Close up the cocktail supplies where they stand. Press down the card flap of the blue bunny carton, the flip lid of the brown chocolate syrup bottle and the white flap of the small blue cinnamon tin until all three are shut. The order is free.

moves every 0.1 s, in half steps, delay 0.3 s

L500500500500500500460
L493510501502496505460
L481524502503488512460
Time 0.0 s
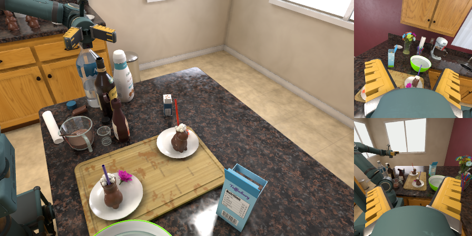C542 R341553266578507562562489423087e257524301 L443567407555507417417493444087e343540413

L472538502504480520460
L467550504507474523460
L469560505508472526460
L471562506507470528460
L473562505507470528463
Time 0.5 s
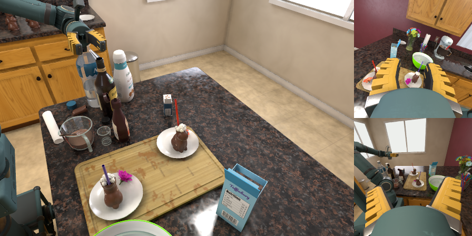C542 R341553266578507562562489423087e257524301 L438574408564517425426486434049e338536405

L473564505508470528500
L474564503507472528500
L476564504507472528500
L479562503507472528500
L480560504508474526500
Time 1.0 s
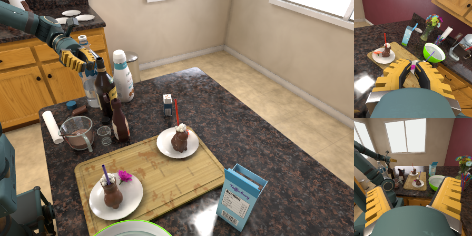C542 R341554266578507562562489423087e257524301 L431591409575538445452475416009e336530392

L483550503505478522500
L488536503504484515500
L492522503504490511500
L497510501
L500504500501498503500
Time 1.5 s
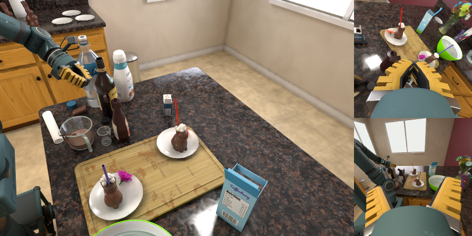C542 R341554266578507562562489423087e257524301 L426604410575555464476472407000e339526383

hold
hold
L503502499
L511518496
L520536494
L525544494
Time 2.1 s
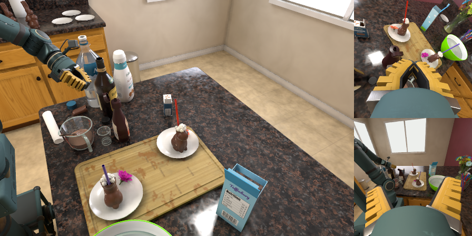C542 R341553266578507562562489423087e257524301 L426606410574557466479472406000e340525383

L526538497
L528524502
L530508506
L534496508
L535490506
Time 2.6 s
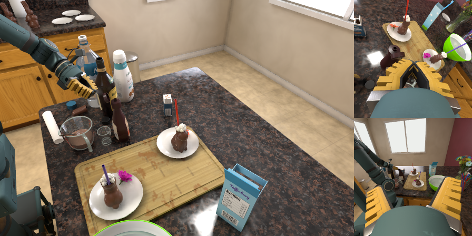C542 R341553266578507562562489423087e257524301 L431614409574557465478472407000e346527392

L537490507e522502510
L537494507
L538502509
L538508509
L536512508
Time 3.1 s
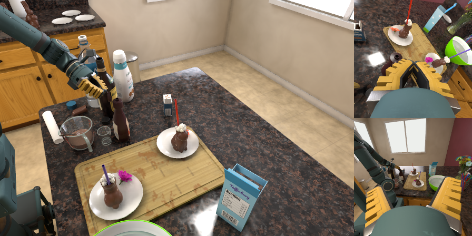C542 R341554266578507562562489423087e257524301 L440613410574557466478472406000e353527395

L530516506
L518518504
L506520501
L500518500
L497518501
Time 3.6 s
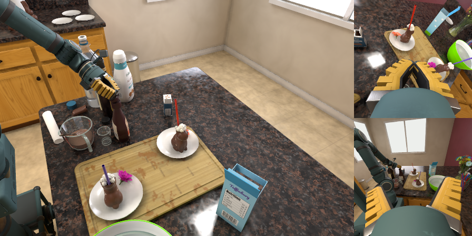C542 R341553266578507562562489423087e257524301 L449616412574557466478472406000e361528399

L497518501
hold
hold
hold
L497516501
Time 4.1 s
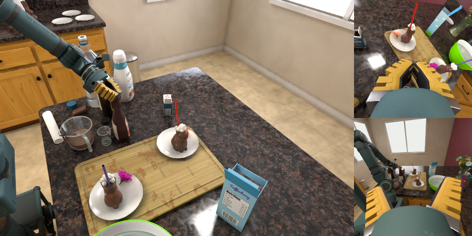C542 R341554265578507562562489423087e257524301 L449618412575557466478473406000e362529401

L497520501
hold
hold
hold
L497522501
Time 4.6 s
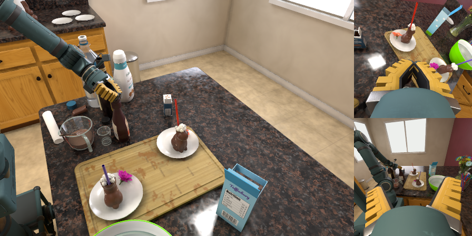C542 R341554265578507562562489423087e257524301 L449619412575556466478473406000e362530402

L497526501
hold
hold
hold
L496494500
L496468503499498506500
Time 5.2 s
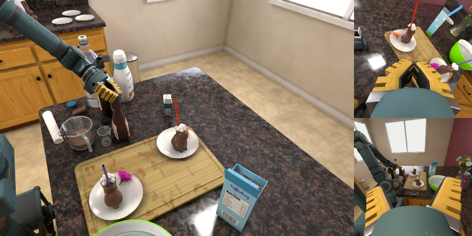C542 R341554265578507562562489423087e257524301 L450619412576556466477473406000e362530403

L512454512508496506500
L526458524523496507500
L540476537531494508500
L549496546533494509500
L554510550534494508500
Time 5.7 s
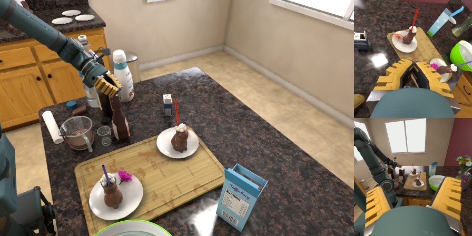C542 R341553266578507562562489423087e257524301 L452612415574562472481480404000e363526394

L551516547534494508500
L548520548536492508500
L548524548536492508500
L547530545534492508500
L545530544534492508500
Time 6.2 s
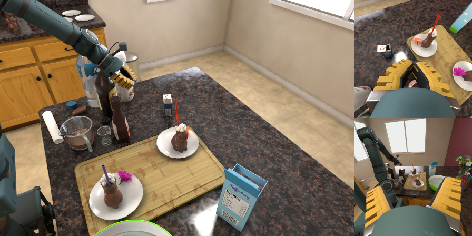C542 R341553266578507562562489423087e257524301 L465613427569572497487509401000e379525388

L544532543536492508500e631532421
L544536541536494508500e627544426
L538542541534492508500e609552444
L532540535528494507500
L521532526522494504500
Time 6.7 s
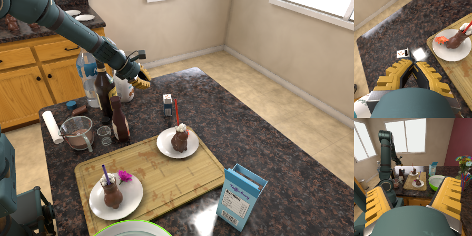C542 R341554265578507562562489423087e257524301 L477621439563574524490538408000e408532374

L515524516518496504500
L509514509512498503500
L504506506
L501502503
hold
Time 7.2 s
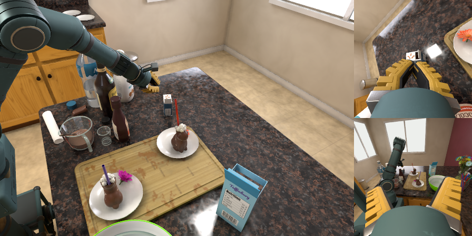C542 R341554266578507562562489423087e257524301 L482629444558571539492553416000e424542366

hold
hold
L522516500
L543530498
L555538496
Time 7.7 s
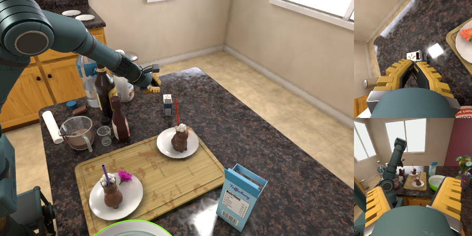C542 R341553266578507562562489423087e257524301 L483629445558571540492554416000e424543366

L548534497
L536530499
L528526502
L522524506
L514520511
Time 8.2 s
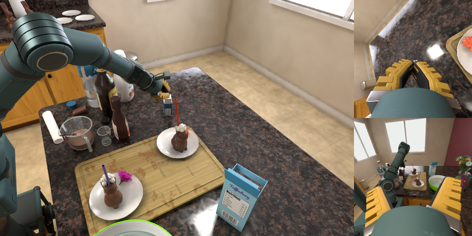C542 R341553266578507562562489423087e257524301 L493637444558571540492554416000e433551364

L504512520
L499504526
L495502529
L497504530
L498508528
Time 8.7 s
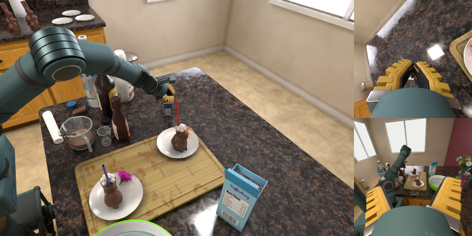C542 R341553266578507562562489423087e257524301 L497642448558571540492554416000e438558366

L497512525
L498518514
L499522506
L500526500
L501528498
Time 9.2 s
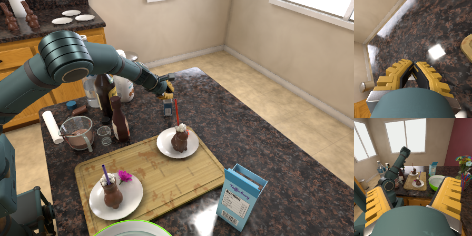C542 R341553266578507562562489423087e257524301 L496644454558571540492554416000e440562370

L501526498
hold
hold
L502492496
L502464496
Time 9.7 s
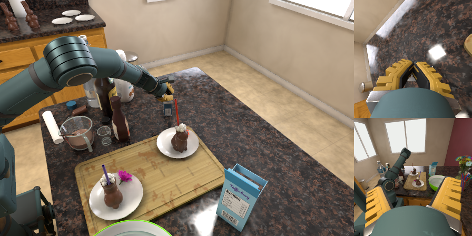C542 R341554265578507562562489423087e257524301 L496646455559570540492554416000e442565371

L503428493
L502402487e453432491
L504390473e444426482
L508394460e441428474
L513400444e444438464
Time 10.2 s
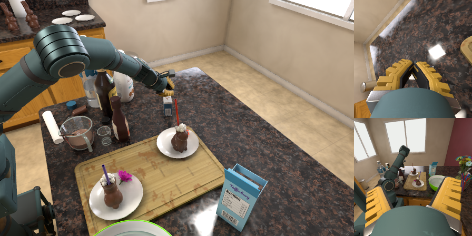C542 R341553266578507562562489423087e257524301 L496634453558571540492554416000e435555370

L517406433e454452449
L519418425498498499500e467468435
L521422415495498497500e477480424
L523432407487498496500e481488420
L525438401481498493500
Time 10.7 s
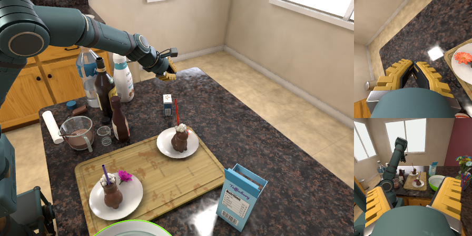C542 R341553266578507562562489423087e257524301 L499609439558571540492553416000e422540359

L525444397478498494500
L525452397478498494500
L528458391478498494500
L527464389477498493500
L526470390477498493500
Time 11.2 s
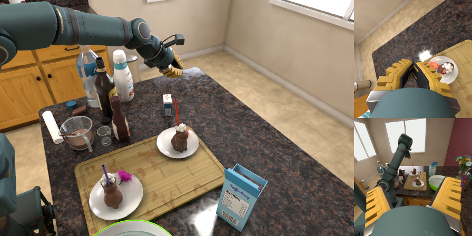C542 R341554266578507562562489423087e257524301 L505593414561573530497540408000e417538341

L526476390478498494500
L528480387478498494500
L529484385479498492500e486514451
L526488386478498491500e487514454
L526494386477498493500
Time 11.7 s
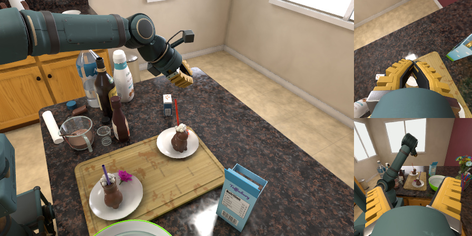C542 R341553266578507562562489423087e257524301 L512585385565574517500521402000e413540327

L527500384477498493500
L528506387478498494500
L526512386478498494500
L525518388479498492500
L525524388478498491500e496524462
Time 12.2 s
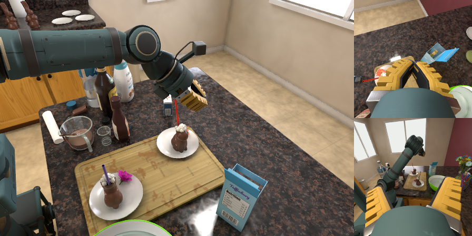C542 R341553266578507562562489423087e257524301 L518584358569572505503503400000e410543318

L526530390477498493500
L525538403480498495500
L520542417483498494500
L514536438485498495500
L508528455488500497500
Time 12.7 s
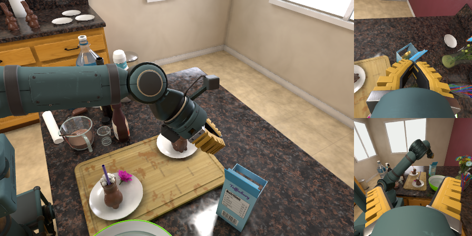C542 R341554266578507562562489423087e257524301 L526591327573568492505482402000e409550307

L505518476495500497500
L502510487
hold
hold
hold
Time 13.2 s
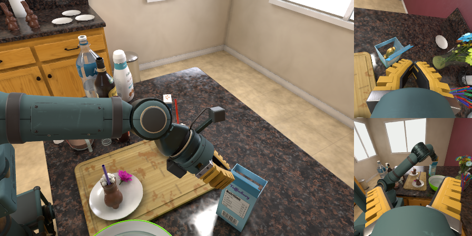C542 R341554266578507562562489423087e257524301 L528598316575564487506474404000e410553304

L516516490
L531534482e528534492
L537544478e534542490
L530540483e528534493
L524528496498500499500e524524501
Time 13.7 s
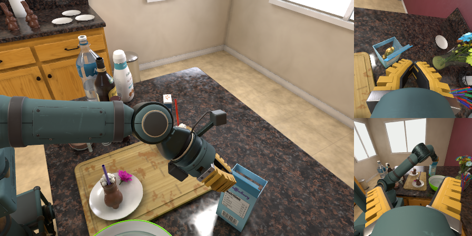C542 R341553266578507562562489423087e257524301 L531601314575564487506474404000e412556304

L522518509
L527508522
L532498531
L534494541
L536498546
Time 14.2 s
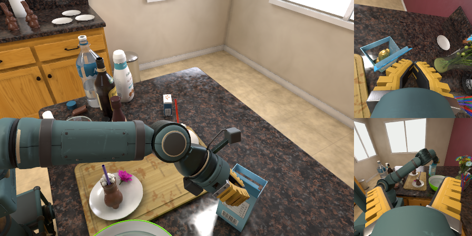C542 R341553266578507562562489423087e257524301 L538608314576564487506474404000e420562304

L536510544
L536516544
L532524540e534526525
L529530536e533530523
L525538527e527528517
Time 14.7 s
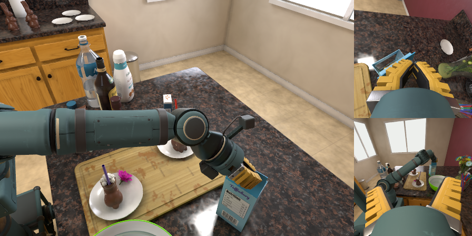C542 R341554266578507562562489423087e257524301 L547609325575564487506474404000e429566312

L518540522e523524513
L510534511
L503526504
hold
L498506499
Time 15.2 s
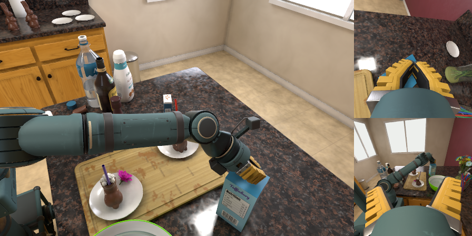C542 R341553266578507562562489423087e257524301 L553617332575564487506474404000e435572317

hold
hold
L500488500
L498470499
L493440501
L481422502500500500540
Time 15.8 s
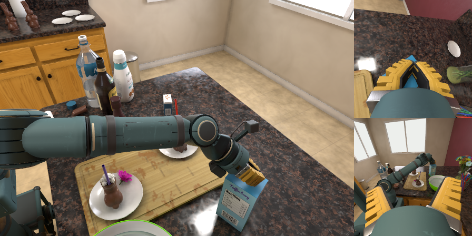C542 R341554266578507562562489423087e257524301 L553619332576564487506474404000e436573317

L462412506500500500540e463448493
L444420506500500500540
L434440508500500500540
L433458510500500500540
L445474509501500503539
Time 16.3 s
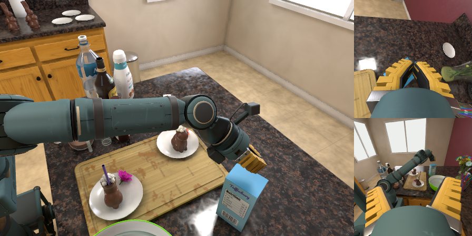C542 R341554266578507562562489423087e257524301 L547601333576564487506474404019e428561316

L459486507
L479494503
L493498501500500500500
hold
hold
